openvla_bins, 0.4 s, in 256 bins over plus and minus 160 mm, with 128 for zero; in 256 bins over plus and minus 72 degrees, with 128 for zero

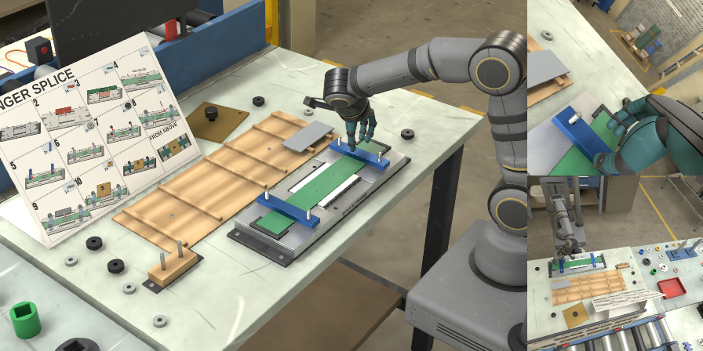R 205 -73 1622, 2 80 60, 60 -49 63, 33, tips 13 17 104, 20 62 105, 5 62 106. Base. Camera 953, -2 -81 -58

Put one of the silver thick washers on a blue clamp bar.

108 92 173 126 97 105 105 128 128 128 128 128 128 128 128 128 128 128 128
